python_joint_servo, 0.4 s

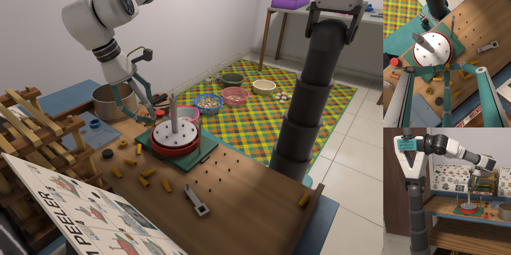R joints 52 48 -61 88 84 -95 15, 519 -291 175, -27 21 -94, 91 36 -19, 9, tips 0 -13 199, 11 5 199, -6 3 198. Torso joints 540. Base. Camera 866 172 567, -60 -53 -60, -65 76 -2
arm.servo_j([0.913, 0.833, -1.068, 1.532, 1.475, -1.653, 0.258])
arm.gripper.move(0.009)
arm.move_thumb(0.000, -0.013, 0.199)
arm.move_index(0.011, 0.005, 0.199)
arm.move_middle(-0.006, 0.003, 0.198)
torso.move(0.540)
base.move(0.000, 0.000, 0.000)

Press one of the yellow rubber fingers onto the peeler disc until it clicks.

arm.servo_j([0.874, 0.723, -1.061, 1.038, 1.632, -1.755, -0.163])
arm.gripper.move(0.000)
arm.move_thumb(0.000, -0.003, 0.195)
arm.move_index(0.001, -0.005, 0.194)
arm.move_middle(-0.003, 0.000, 0.197)
